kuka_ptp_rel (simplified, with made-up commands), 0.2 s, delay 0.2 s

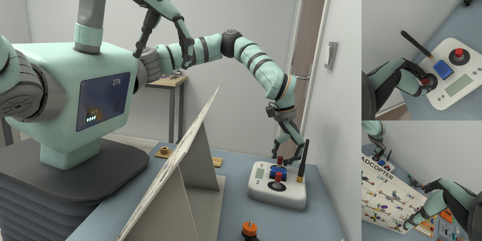R joints 148 74 -78 127 -105 112 -131, 358 -112 357, -8 0 -100, 100 0 -8, 81, tips 13 -10 103, 18 89 104, 3 90 105. L joints 110 66 -103 98 108 -71 83, 564 215 70, -34 -4 -94, -93 -11 35, 21, tips 13 -23 104, 20 -56 105, 5 -56 105. Torso joints 165. Base. Camera 592 -529 402, -40 86 -32, 90 43 4

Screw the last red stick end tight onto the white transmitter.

R: PTP_REL {A1 -0.25, A2 0.01, A3 -0.03, A4 0.18, A5 -0.04, A6 -0.22, A7 0.20}
L: PTP_REL {A1 3.54, A2 -3.10, A3 -5.18, A4 -1.43, A5 5.67, A6 -3.20, A7 20.04}
L: GRIP(11.4)
L: SET_index({index_x 0.0, index_y 1.4, index_z 0.1})
SET_torso({t1 1.1})
